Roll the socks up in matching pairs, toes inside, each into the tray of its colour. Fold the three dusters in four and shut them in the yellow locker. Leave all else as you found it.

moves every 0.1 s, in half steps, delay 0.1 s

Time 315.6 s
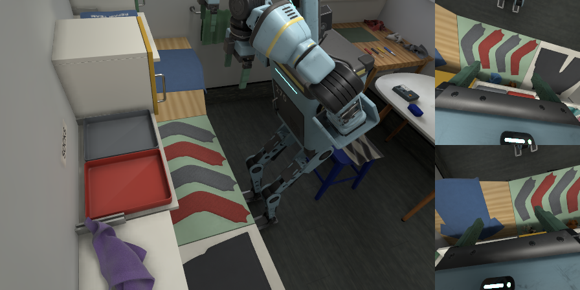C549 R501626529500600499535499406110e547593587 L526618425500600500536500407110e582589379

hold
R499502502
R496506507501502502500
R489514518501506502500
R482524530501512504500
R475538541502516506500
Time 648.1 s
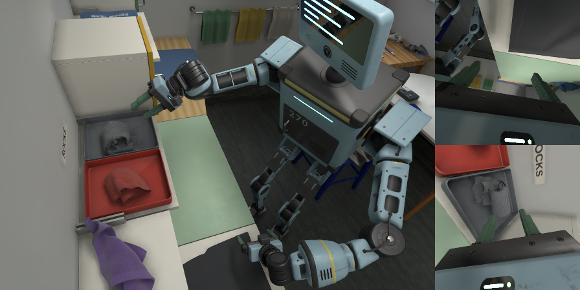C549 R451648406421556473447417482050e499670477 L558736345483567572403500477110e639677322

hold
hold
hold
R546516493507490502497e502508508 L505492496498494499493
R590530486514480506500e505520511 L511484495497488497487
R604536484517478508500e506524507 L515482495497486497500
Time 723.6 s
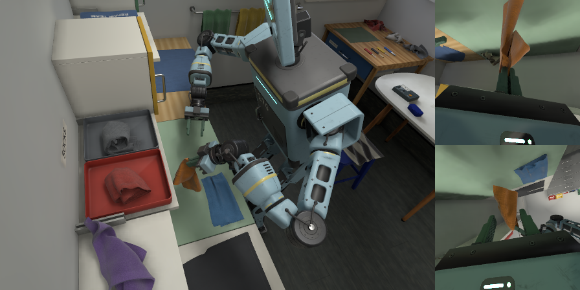C549 R496718450498537407600499498051e505669573 L493693395432569524467500406003e579669324

R505496496488498501500 L518436534503524503500
R505496496487498500500 L518438532503522503500
R507496496487500500500 L517438530503522503500e491468497
R507496496488500501500 L515438531502524506500e489468499
R508498498490498501500 L515440529502524506500e491472498
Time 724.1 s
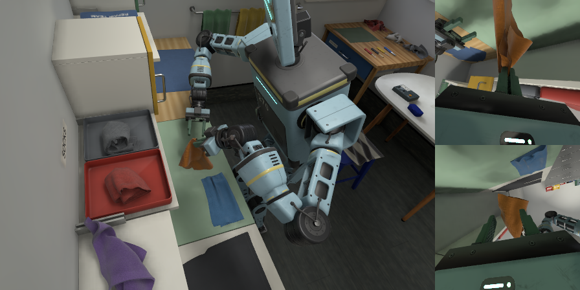C549 R498716449500525403600500500051e504669572 L499676404437567540447501415003e577661322

R506496498487498500500 L512440528503522503500
R503498497 L508456519502516501500
R502498499496498501500 L502480508
hold
R500500500500500500500
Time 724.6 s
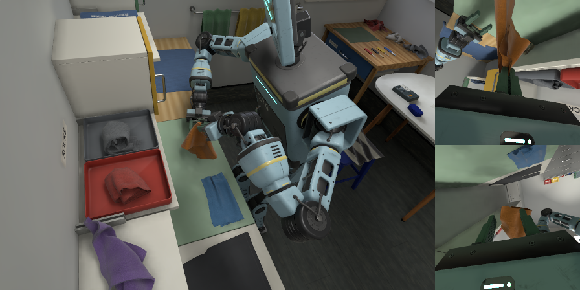C549 R499716448501518402600500501051e504670571 L501664410443564550434500425003e574655323

hold
hold
hold
hold
hold
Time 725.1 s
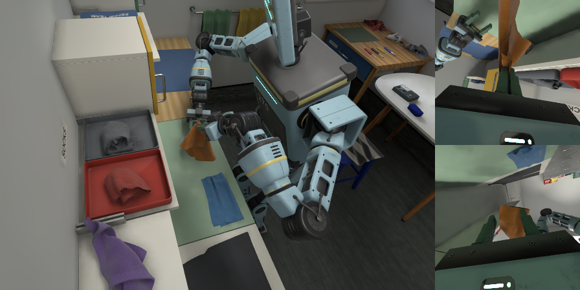C549 R499716448501517402600500501051e504670571 L501663410443564551434500425003e574655323

R496496499496494499497 L502496501501514502500
R492494500491486498500 L506492505501526502500
R489492499489482499497 L503492503500528500500
R493492498491480498495 L504492505500528500500
R496492499491480497500 L504490507500530500500
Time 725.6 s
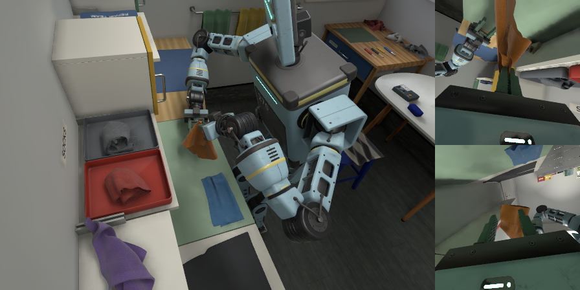C549 R498715448510512401600500510045e499665568 L502662410450564559424500435003e574656323

R496492499489482497497 L506490505500530500500
R496492499489482499500 L506492505500528500500
R495490497491482498500e479490471 L506492505500528500500
R497490497491482497500e478490469 L506492505500528500500
R496490495491484497500e480496468 L503492503500528500500
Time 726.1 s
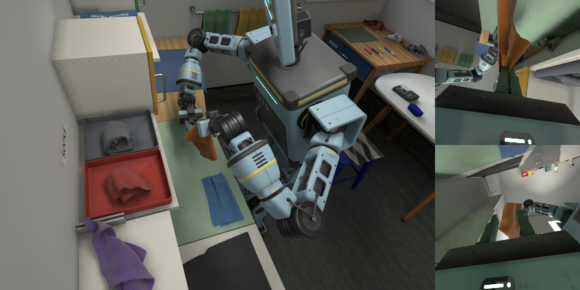C549 R497712448527503404596499527040e493662560 L503660412468564570409500459003e571657325

R500490492491484497500 L504492505500528500500
R501490489491484497497 L504492505500528500500
R500488487491482497500 L506492505500528500500
R502488487491482497500 L506492505500528500500
R504488484490484495500 L503492503500528500500
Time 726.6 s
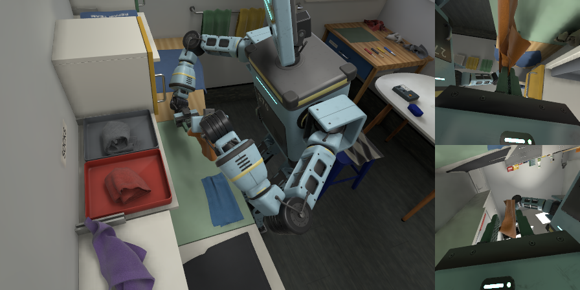C549 R496709446543493410590499543037e488661552 L505657413488564576401500485003e564658328

R504490484491486497500 L503492503500526500500
R503494491493490498500 L503494503500516500500e483492511
L501498502500506500500
hold
hold
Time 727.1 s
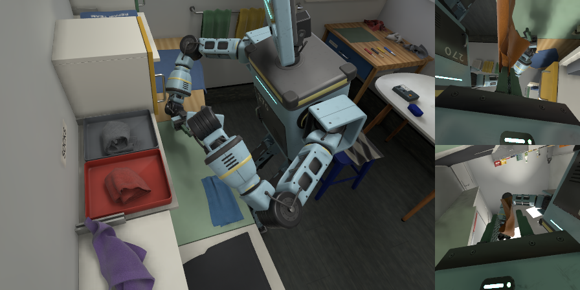C549 R497707443552486416585500553037e486663545 L505656414502564577400500503003e558658332

hold
hold
R508500493504502493497
R518500484506504484496
R522500481506506479500
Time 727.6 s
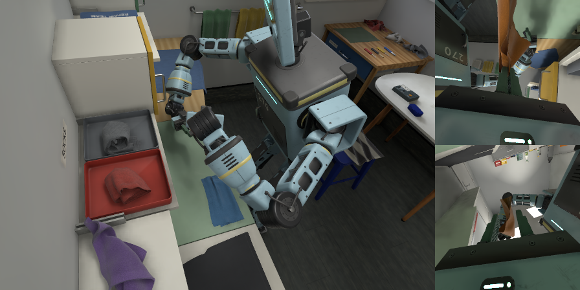C549 R498707442551486415585497552034e486663545 L505656414502564577400500503003e558658332

R522498481507506481500
R519498480507504481500
R517500478507504481497
R516500476507504481500
R515500475505504482500e498508486
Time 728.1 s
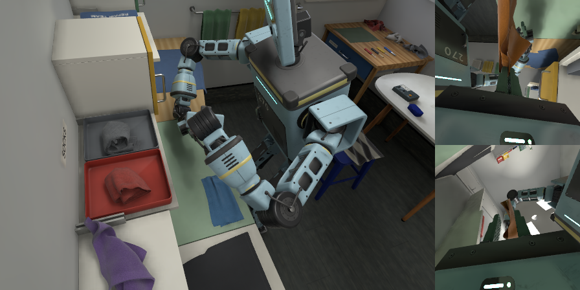C549 R503707437544483412586478547030e486666544 L505656414502564577400500503003e558658332

R515498473503504489500
R513498473
R514496471
R514494469
R514492469
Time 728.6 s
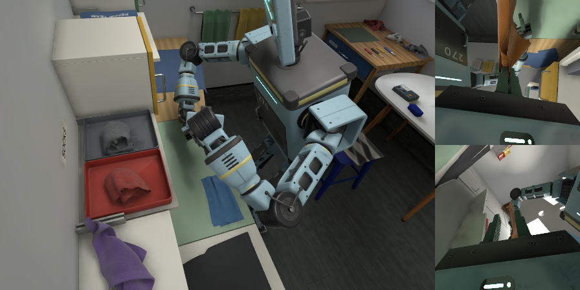C549 R508706429540481410584470544030e486669540 L505656414502564577400500503003e559658332

R512492471
R506494484
R503498495
R500500500
hold
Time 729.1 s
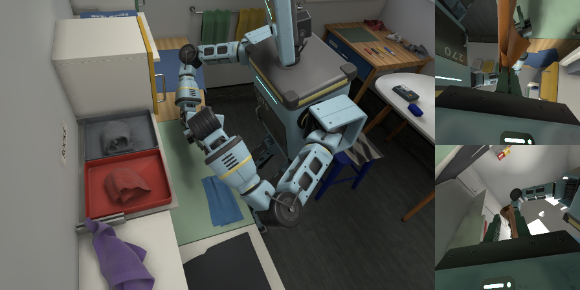C549 R510705423540481410584470544030e485670537 L505656414502564577400500503003e559658332

R500500500500500500490
hold
hold
hold
R500500500500500500490
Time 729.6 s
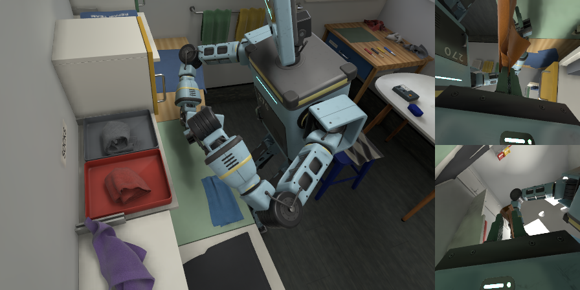C549 R510705423540481410584470544020e485670537 L505656414502564577400500503003e559658332

hold
R500500500500500500490
hold
hold
hold
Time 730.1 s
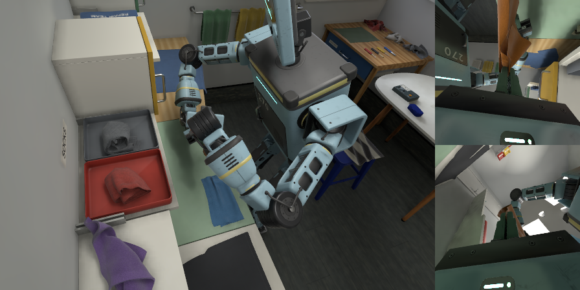C549 R510705423540481410584470544002e485670537 L505656414502564577400500503003e559658332

hold
hold
hold
hold
R496502501507510504500 L500500500500498500500
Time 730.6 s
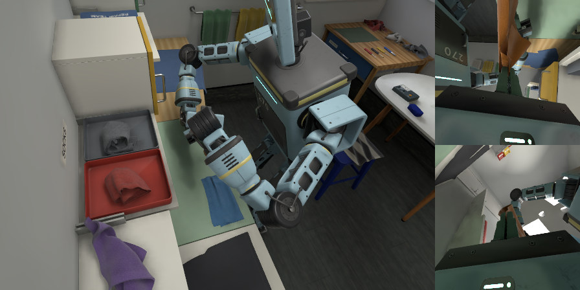C549 R510705423540481410584470544002e485670537 L505656414502564577400500503003e559658332

R492504502514520511500 L499502498500496500500
R490502503516526512500 L499504496502496499500
R488502503516526512500 L499504496502496499500
R488502503516524512500 L501504496502496499500
R488502503514524512500 L500504494502496499500
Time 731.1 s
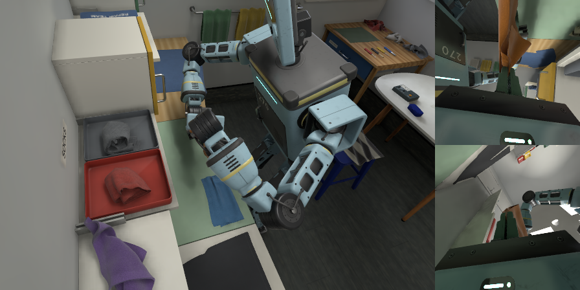C549 R508705424523496403594474523002e489672546 L505656413500563578400500499003e560658331

R490502503511520509500e531536533 L499504496500496500500
R495500504508512506500 L499502498
R498500501506508505500 L499502498500498500500
R500500494504508505500 L499502498502498499500
R500498494504508505500 L501502498
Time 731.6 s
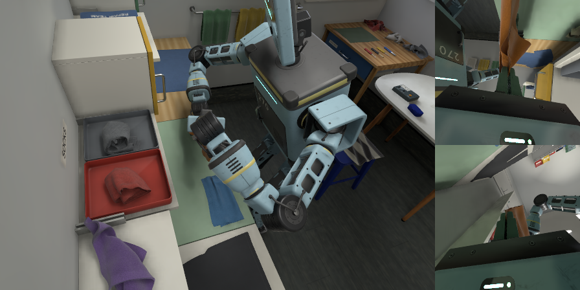C549 R506706424509506401598479508002e496680554 L505657412497563578400500496003e562659330

R497500503506508505500e578592518
R498498507506508507500e591594511 L499502498501498502500
R490500507509514508500 L499502496501496502500
R485500505511518507500 L500502494502496499500
R485500505517516508500 L502506491504496499500
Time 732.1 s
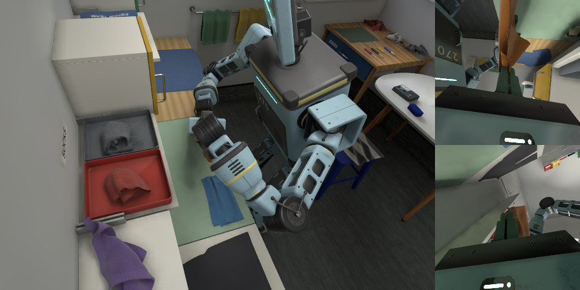C549 R505705425499512401599484497002e516703556 L505658411495562578400500494003e563660329

R487494504525512507500 L500506492504496501500
R486490502528510504500 L500508492504494501500
R484486503528508504500 L501508489504494501500
R484482503529508506500 L502508487504494499500
R482478501529508506500 L501510489504494499500
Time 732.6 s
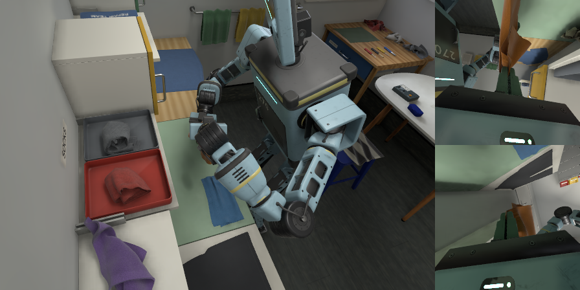C549 R501703426488535407598492484002e521710550 L505660409491559580401500489003e567662327

R482474501528508504500 L500510487504494501500
R480476504528508504500 L502510487504496501500
R488484501518506503500 L502506491
hold
L500500500500498500500
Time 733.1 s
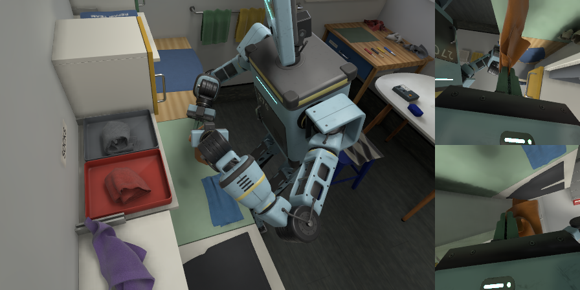C549 R496697426481553417597499477002e510706539 L506662406488556582401500486003e572664325

hold
hold
hold
hold
hold
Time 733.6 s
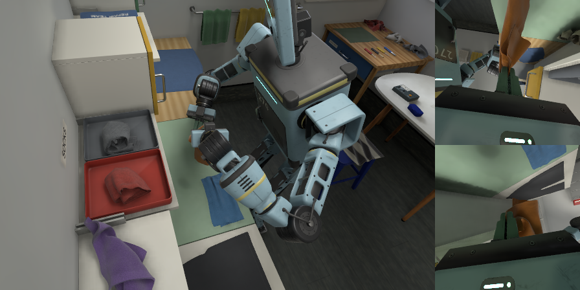C549 R496697426481553417597500477002e510706539 L506662406488556582401500485003e572664325

hold
hold
hold
R501476510510492499500 L506510492504498501500
R500454521520486498500 L510522485509494502500
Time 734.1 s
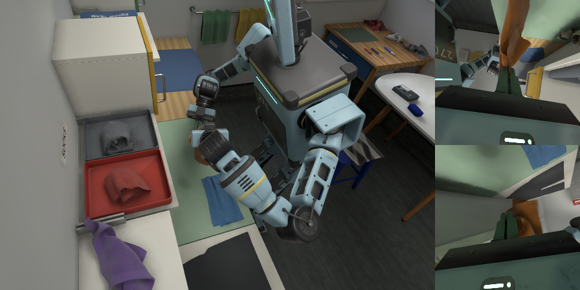C549 R496697426481553417597499477002e510706539 L506662406488556582401500485003e572664325

R499444523525482499500 L511528482511494503500
R501450523525482499500 L511530486509494503500
R500452521522482498500 L510530493509492502500e539512491
R500454521522482498500 L507532496509492502500e537512491
R499458519522484498500 L506532498509494502500
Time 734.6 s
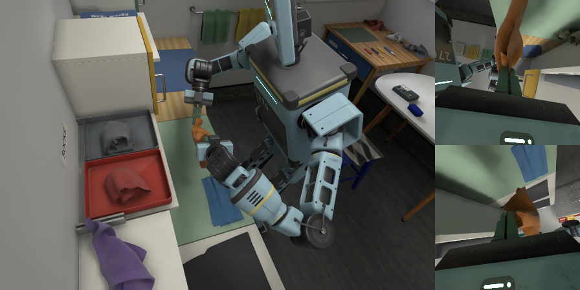C549 R496682433496571429600501495002e495691535 L509670402481548586402500478003e583669322

R499460519523484499500 L506534500509494502500
R499458517517484501500 L504538507511494503500
R501458516513484500500 L502542514511492503500
R500460515511484501500 L499546523511492503500
R498460513509484502500 L496548528511494503500
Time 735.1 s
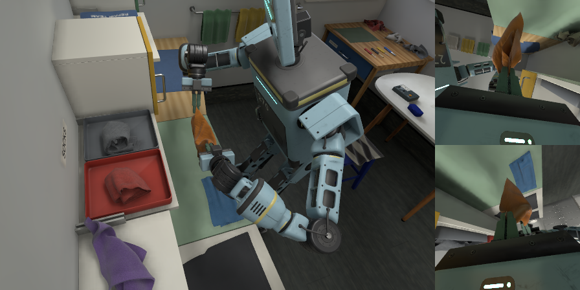C549 R497671438506581442599500510002e486677529 L510681404474539588404500472003e591675322

R498464513509486502500e485456498 L495548531511494503500
R500470513509486502500e485448506 L494544529509492503500
R501478510509486502500e488454508 L497538524509492503500
R502486506508486500500e492468502 L499532517511494503510
R499492502504490499500e496482499 L500522508507494504500
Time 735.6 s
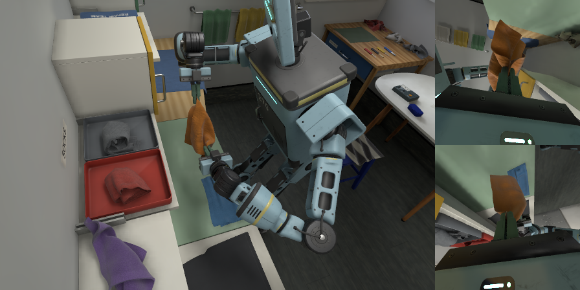C549 R497663441512586451597500524002e482665528 L509693412468529590406500466003e593685326

L501514502504496501524
R500500500500500500500 L502512501502496501500
L500508500502496501536
L502510499502498501500
L502514499502498501500
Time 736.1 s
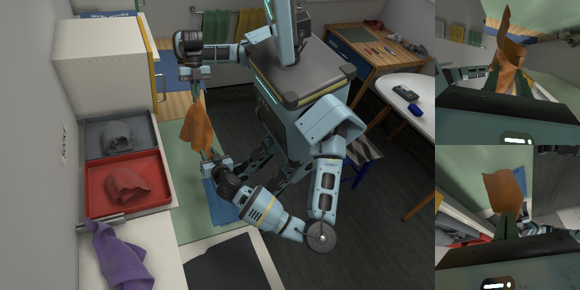C549 R497662441514587452596500527002e481663528 L509697413464525590407500463039e597688328

L502520499505496503500e514508504
L503528497509496502500
L508540493509496503500
L510548491507498504500
L512556490507498504500
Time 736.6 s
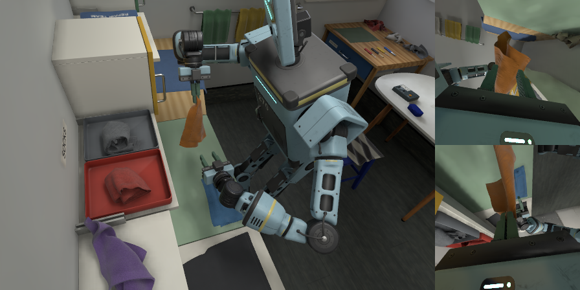C549 R496662441514587452596500527002e481663528 L510705412460518590408500460040e601693330

L512558490509496503500
L507538494
L501512498
hold
hold
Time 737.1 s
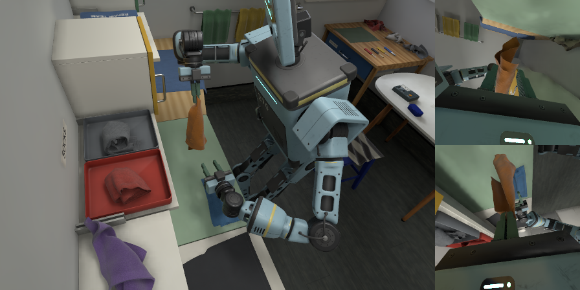C549 R497662441513587452596500527002e481663528 L512714410459513590409500458040e607699335

hold
hold
hold
hold
hold
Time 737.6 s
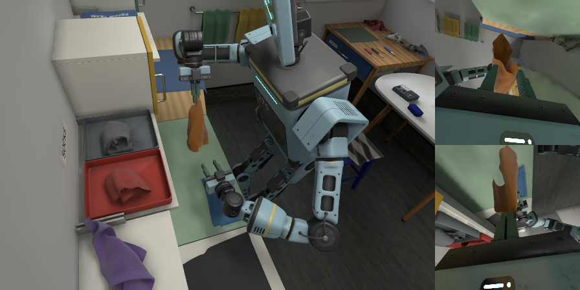C549 R496662441514587452596500527002e481663528 L512714410459513590409500458040e607699335

hold
hold
hold
hold
hold
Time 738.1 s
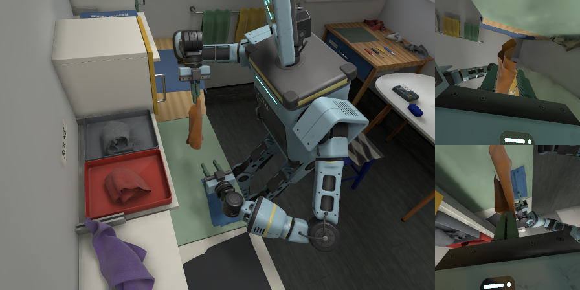C549 R496662441514587452596500527002e481663528 L512714410459513590409500458040e607699335

hold
hold
hold
hold
hold
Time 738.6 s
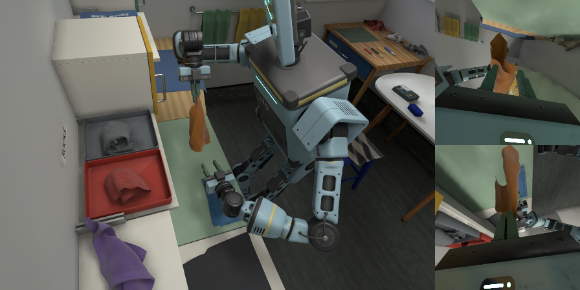C549 R496662441514587452596500527002e481663528 L512714410459513590409500458040e607699335

hold
hold
hold
hold
hold
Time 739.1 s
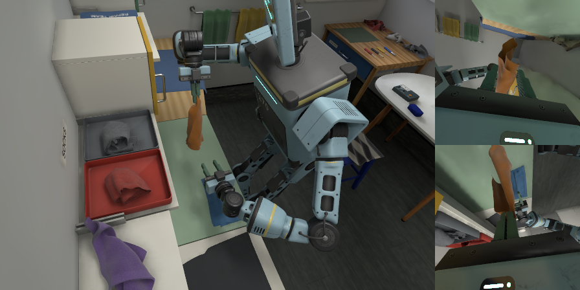C549 R496662441514587452596500527002e481663528 L512714410459513590409500458040e607699335

hold
hold
hold
hold
hold
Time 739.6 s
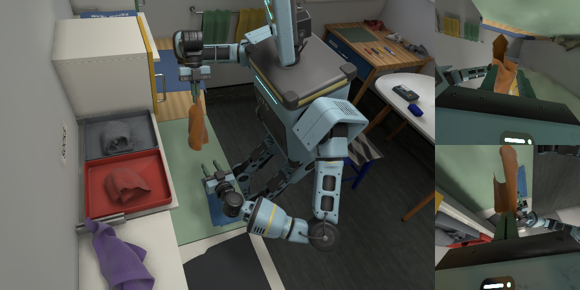C549 R496662441514587452596500527002e481663528 L512714410459513590409500458040e607699335

hold
hold
hold
hold
hold
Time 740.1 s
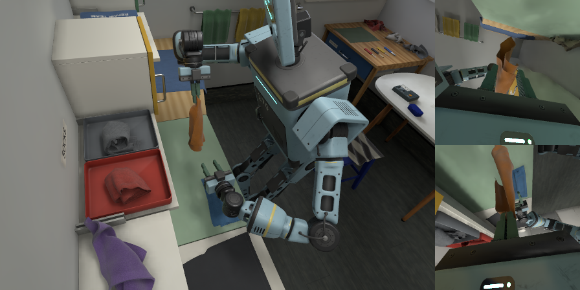C549 R496662441514587452596500527002e481663528 L512714410459513590409500458040e607699335

hold
hold
hold
hold
R506502500500488500500 L504496499500506500500
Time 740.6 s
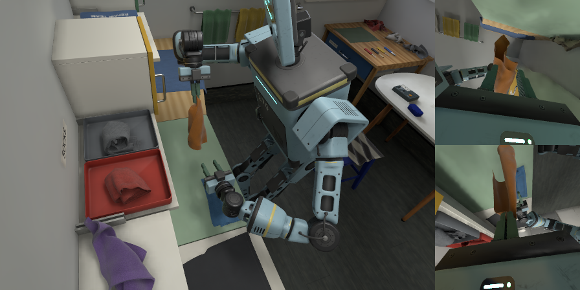C549 R496662441514587452596500527002e481663528 L512714410459513590409500458040e607699335

R514502498500478500500 L510492497502512501497
R516502497500474500500 L510492497504516501500
R518500497500472500500e498494494 L510492497504516501500e484496496
R516500499500474500500 L510490497502514501500e486494496
R515500500500474500500 L512490497502514501500
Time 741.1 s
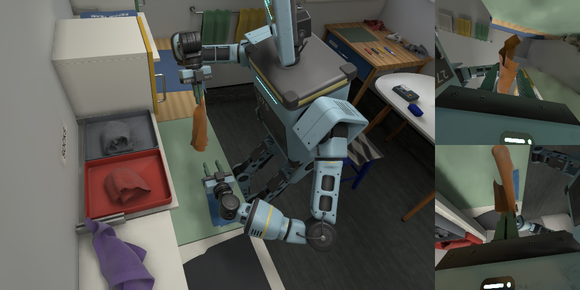C549 R500662441523587456589500547002e481663526 L514712409470511595405500469038e605699335

R514502498500474500500 L510492499502516501500
R514502498500474500500e498492492 L508492500502516501500
R512502499500474500500e496488495 L509492502504514499500
R513500500500474500500e497484497 L511492503504514499500
R512500499500476500500e496480501 L511492501502514501500
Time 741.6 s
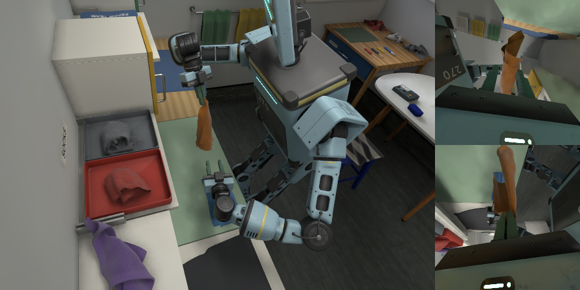C549 R504663440532587462576500565002e481661524 L517710409482508598402500482037e601699335

R510500499500478500500 L509492502502512501500
R510502499500478500500 L509494503504512499500
R510502499500478500500 L509492503502512499500
R508502500500478500500e497488490 L509492503502512501500
R510502499500478500500e497478497 L509494503504512501500
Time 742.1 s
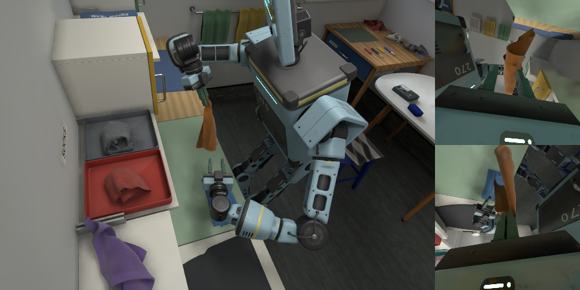C549 R507663440540587471558500581002e480659521 L520708410495505600400500495037e597699336

R508500500500478500500e498484492 L509494503504512499500
R508500498500478500500e498492486 L509492503502512499500
R508502498500478500500e499488488 L512494505502512501500
R506500500500478500500e498478492 L512494505502512501500
R506500500500478500500 L509494503502512499500
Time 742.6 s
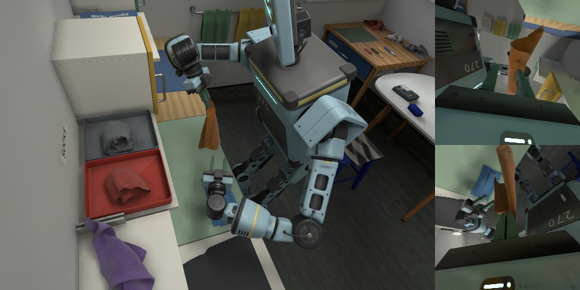C549 R509663440545587480540500592002e479655519 L523706411506502600400500506037e594700337

R506502498500480500500e499486490 L509496503504512499500
R504500499500486500500 L505496503
hold
L502500501500502500500
hold
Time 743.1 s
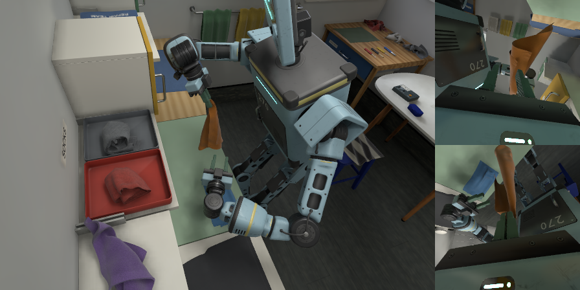C549 R510663440548587486528500596002e479652517 L524705412513500599401500513037e591700338

hold
hold
hold
hold
hold
